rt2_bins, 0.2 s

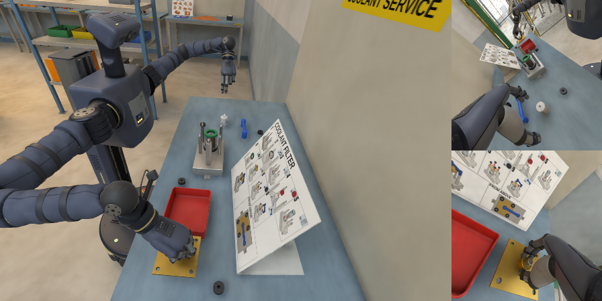R 441 -502 934, -1 0 -100, 100 -5 -1, 20, tips 15 30 124, 24 64 125, 6 65 125, -10 43 56, -22 42 51. L 429 333 1043, 0 0 -100, -18 98 0, 74, tips 14 -2 125, 23 -91 126, 6 -91 125, -10 -41 66, -21 -39 59. Base. Camera 571 -768 1497, -7 78 -62, 99 14 6

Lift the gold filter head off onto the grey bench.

0 129 101 109 128 128 128 242 128 128 128 128 128 128 128 128 128 128 128 128 128 128 128 128 128 128 128 128 128 58 128 128 128 128 128 128 128 128 128 128 128 128 128 128 128 128 128 128
